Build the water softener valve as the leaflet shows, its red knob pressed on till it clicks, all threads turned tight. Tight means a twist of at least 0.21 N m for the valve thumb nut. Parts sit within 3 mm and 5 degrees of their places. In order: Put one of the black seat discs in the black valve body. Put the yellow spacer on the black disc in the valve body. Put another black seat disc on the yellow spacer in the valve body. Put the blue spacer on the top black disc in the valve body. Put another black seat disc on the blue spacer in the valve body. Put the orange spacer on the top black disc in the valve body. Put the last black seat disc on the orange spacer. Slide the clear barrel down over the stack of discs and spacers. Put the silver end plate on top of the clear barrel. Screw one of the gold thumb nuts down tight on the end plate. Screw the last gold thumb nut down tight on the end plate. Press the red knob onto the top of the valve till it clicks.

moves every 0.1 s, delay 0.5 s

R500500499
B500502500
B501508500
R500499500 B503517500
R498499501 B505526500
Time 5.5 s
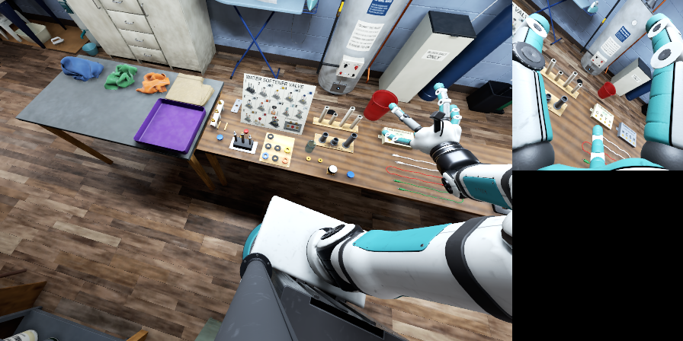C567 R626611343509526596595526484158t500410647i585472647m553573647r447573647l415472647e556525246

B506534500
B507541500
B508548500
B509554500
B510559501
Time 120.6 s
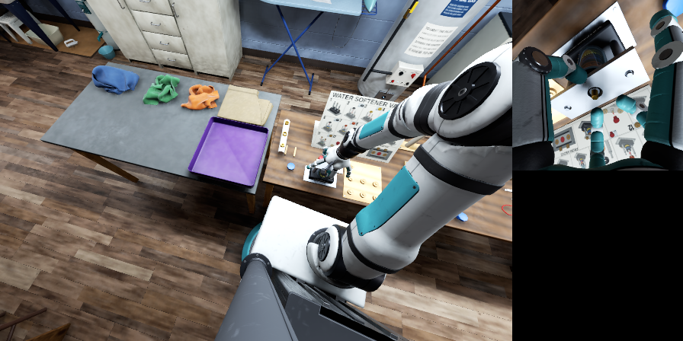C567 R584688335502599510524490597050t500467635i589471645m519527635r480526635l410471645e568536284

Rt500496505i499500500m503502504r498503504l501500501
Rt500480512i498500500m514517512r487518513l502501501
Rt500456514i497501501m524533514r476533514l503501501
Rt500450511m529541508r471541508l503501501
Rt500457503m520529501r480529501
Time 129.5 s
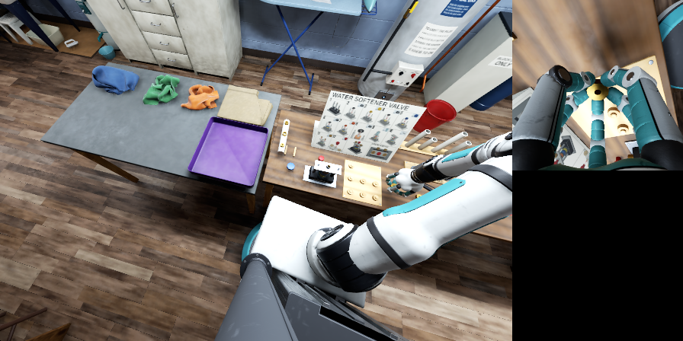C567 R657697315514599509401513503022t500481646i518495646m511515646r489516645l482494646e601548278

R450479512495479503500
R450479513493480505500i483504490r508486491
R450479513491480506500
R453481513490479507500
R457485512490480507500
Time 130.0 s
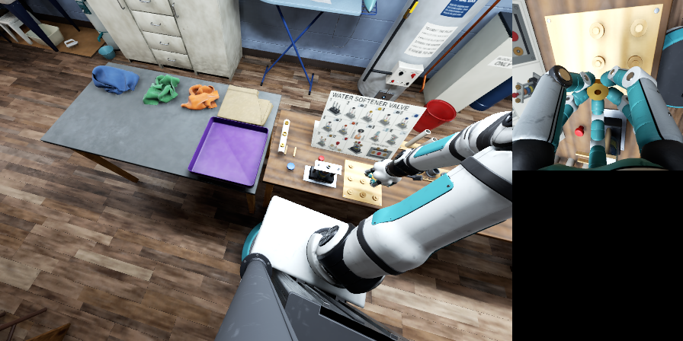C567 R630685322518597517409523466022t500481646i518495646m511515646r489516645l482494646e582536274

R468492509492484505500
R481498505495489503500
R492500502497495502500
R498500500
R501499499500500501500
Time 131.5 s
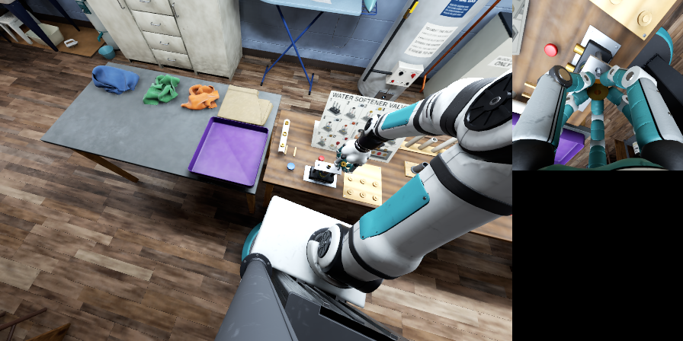C567 R595674332500600500438500421022t500481646i518494646m511515646r488516646l482494646e568532274

R500516498501499500500
R500517498
R500512498
R500506498
hold
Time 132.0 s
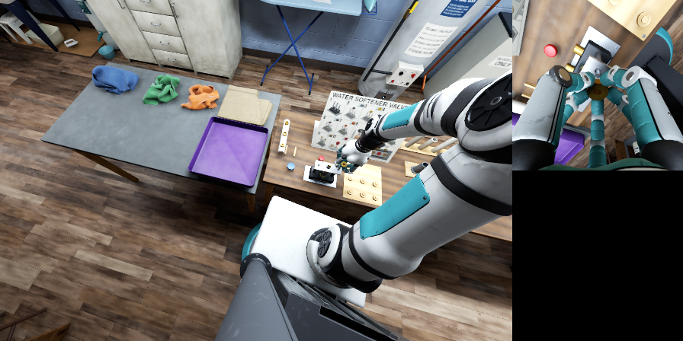C567 R596676332500600500438500421022t500481646i518494646m511515646r488516646l482494646e569532276

R500499499
hold
R500500499
R500502499
R500504499500501500500
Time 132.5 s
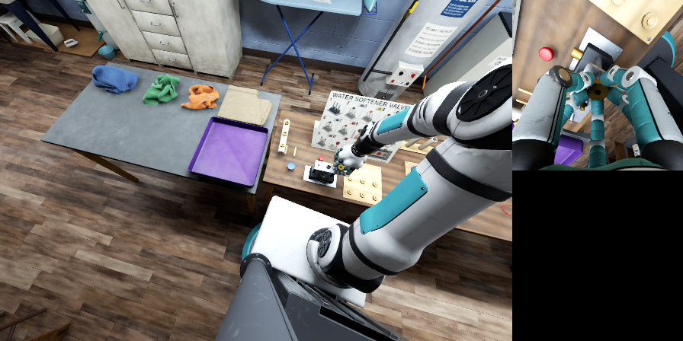C567 R596681331500600500439500421022t500481646i518494646m511515646r488516646l482495646e571534279

R500504499500502500500
R500504499500503500500
R500502499500507500500
R500500499500513500500
R500500499500524500500
R500500499500535500500t500512493i483505490l517505490
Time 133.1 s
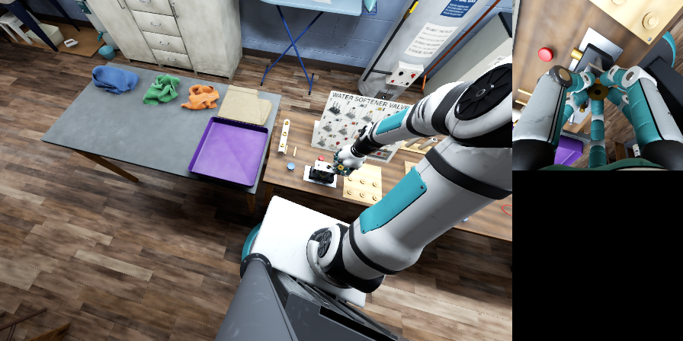C567 R595683331500600500438500422022t500481646i518494646m511515646r489516646l482495646e571535281

R500500499500544500500
R500500499500549500500
R500500499500552500500
R500500499500553500500
R500500499500552500500
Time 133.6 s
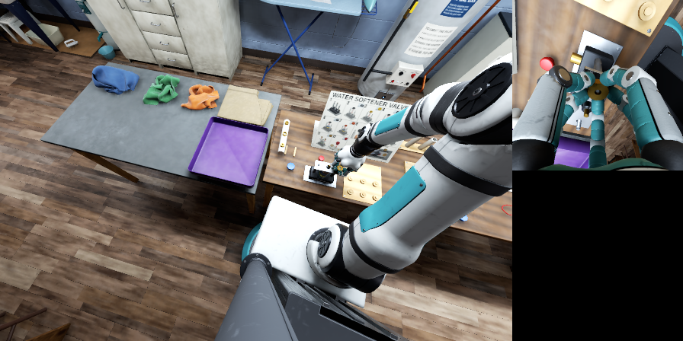C567 R596684331500600500418500442022t500481646i518493646m512515646r489516646l482495646e571536281

R500500499500552500500
R500500499500552500500m488488491l517505490
R500500499500553500500
R500500499500553500500
R500500499500552500500
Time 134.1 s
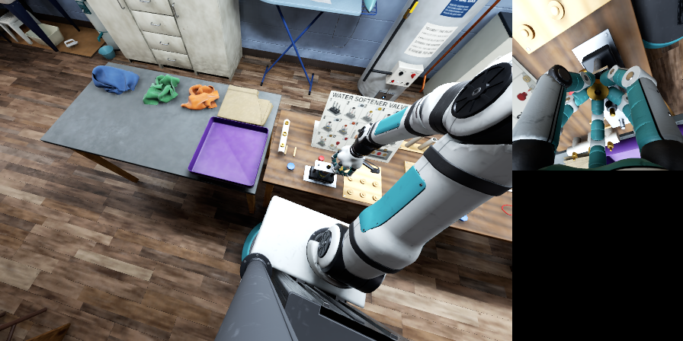C567 R596684331500600500405500532022t500481646i518494646m512515646r489516646l482495646e571536282

R500500499500552500500
R500500499500552500500
R500500499500553500500
R500500499500553500500
R500500499500552500500
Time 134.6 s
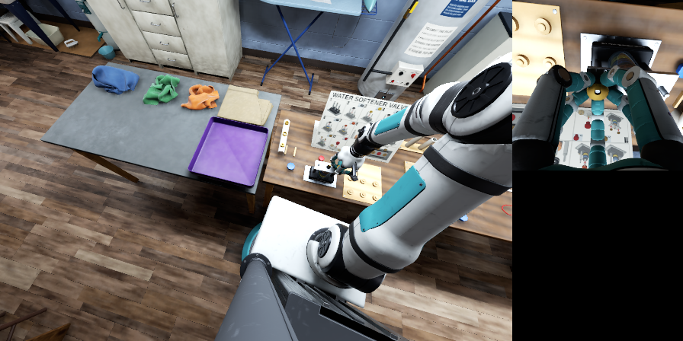C567 R596684331500600499475501597022t500481646i518494646m511515646r489516646l482494646e572536282

R500500499500552500500
R500500499500552500500
R500500499500552500500
R500500499500553499500
R500500499500553499500m490487491r508486491
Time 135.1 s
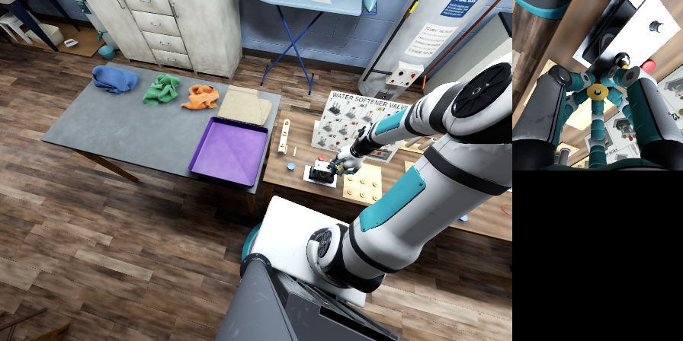C567 R596684331499600499567501574022t500481646i518494646m511515646r489516646l482494646e572536282

R500500499501552500500
R500499499501552500500
R500499499500552500500
R500500499500552500500
R500500499500553500500
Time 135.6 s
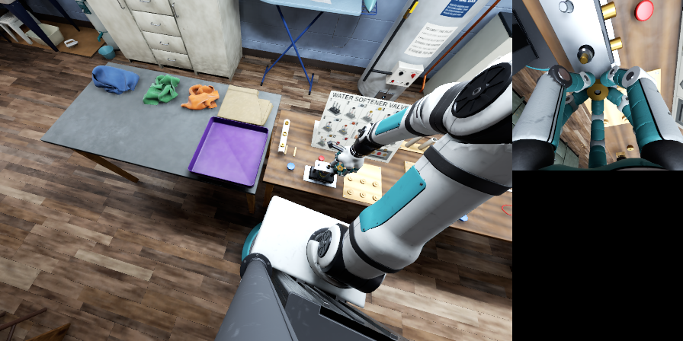C567 R596684331500600499599500485022t500481646i518494646m511516646r489516646l482494646e572536282

R500499499500553500500
R500500499500548500500
R500500499501541500500
R500499499501528500500
R500499499500512500500
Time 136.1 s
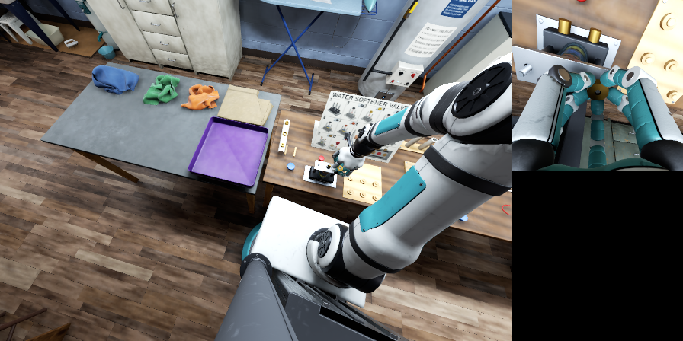C567 R596684331500600500552500414022t500481646i518494646m511515646r488515646l482494646e572536282

hold
hold
Rt500508496i488503494m493491494r506490494l512504494
Rt500502499i496501499m498497499r502497499l504501499
R500499499500498500500t500499500i501500500m500501500r500501500l499500500
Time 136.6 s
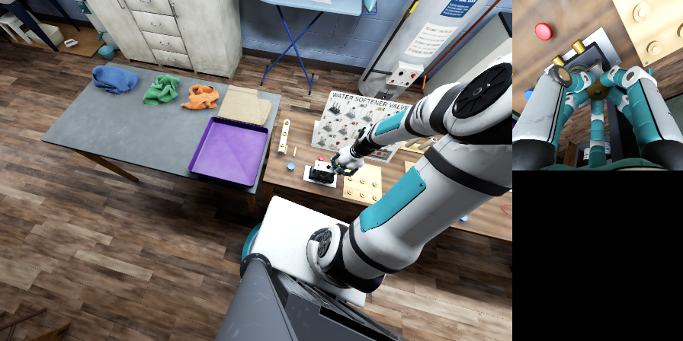C567 R596684331500600501473501404022t500481646i518494646m511515646r488515646l482494646e572536281

R500498499500495500500
R500498499501486501500t500499499m500501499r499500499l499500499
R501498499501477502500i500500499m500500499r499500499
R501498499501466502500t500497500i501499500m502501500r498502500l497499500
R501498499502458502500i502499499m502501500
R501498498503455502500t500498500i502499500
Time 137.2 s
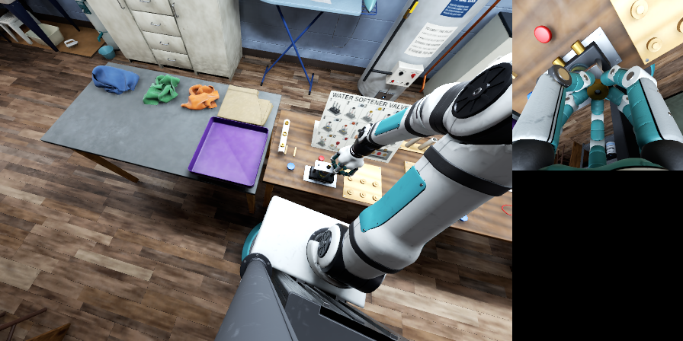C567 R596684331500600500474500403025t500480646i520494647m512517646r488517646l481494647e571536281

R501499498503455502500t500499500m501501500r500501500l498499500
R500499499503455502500
R500499499503453501500t500499501i501499501r500501501
R501499498504452501500m500501501
R501500498504453501500t500499501i501499501
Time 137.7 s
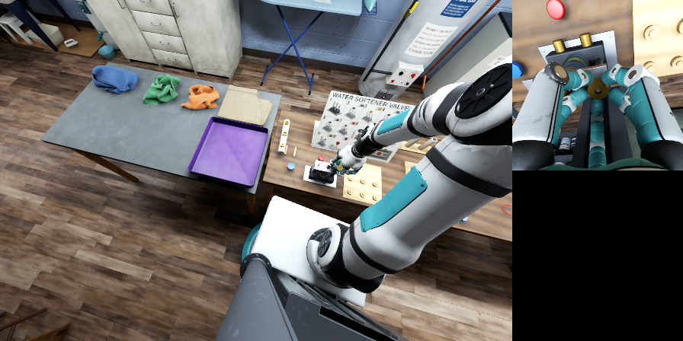C567 R596683331496600501532503405030t500477646i521493646m514518646r486518646l478493646e573535280

R500500499504453501500m500501500
R500499499505452501500i501500500
R501499499505450500500
R501499498505449499500
R500499498505448499500
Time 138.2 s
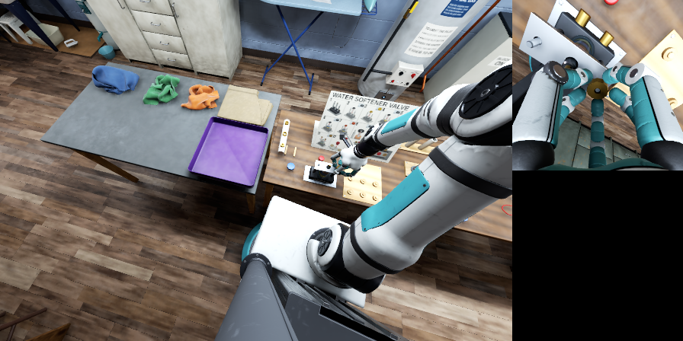C567 R596683331492600502593508464033t500476646i523492647m514520647r485520647l477492646e574536280

R500499499505448499500
R500499499505449499500
R500499499505449499500
R500499499506448499500
R500499499506448498500
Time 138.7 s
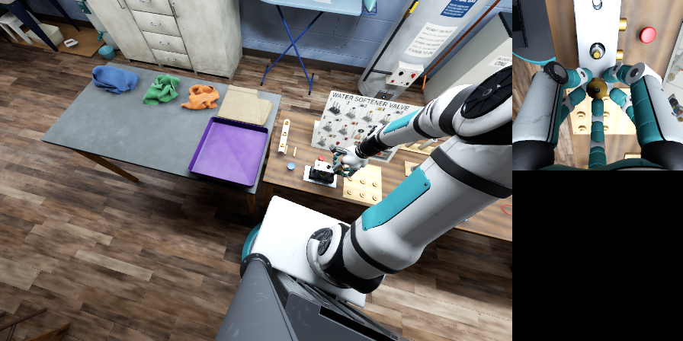C567 R596683331490599502584507553033t500475647i524492647m514520646r485520647l477492646e574536281

R500499498505448498500
R500499498505448499500
R500499499505449499500
R500499499506449499500
R500499499506448499500
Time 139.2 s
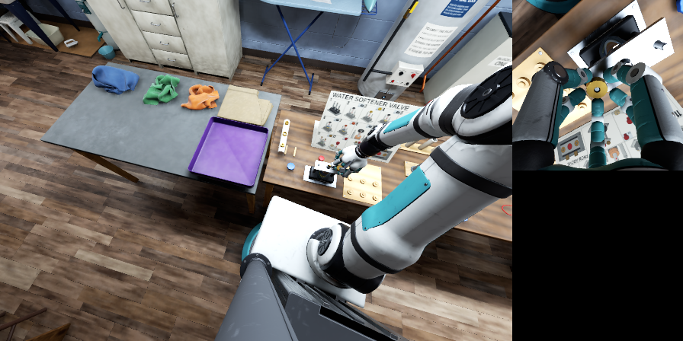C567 R596683331490599502503498600033t500475647i524492647m514520646r485520647l477492646e574536280

R501499498505448498500
R500499498505449498500
R500500499506449499500
R500500499506448499500
R501500499505452498500
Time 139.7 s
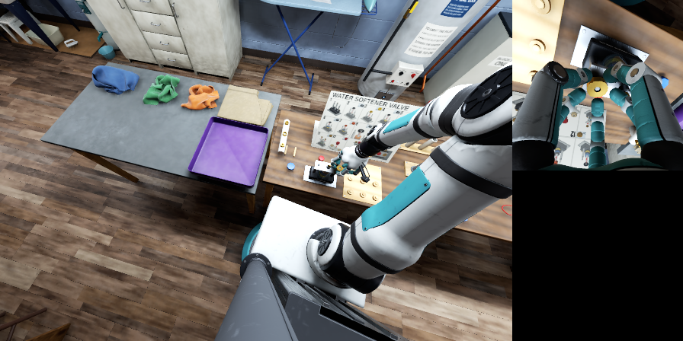C567 R596683331490599503419490558033t500475647i524492647m514520646r485520647l477492646e574536280

R500501499504459499500
R500501499503473499500
R500500498502489500500
R500499498501497500500
R501499499500500500500
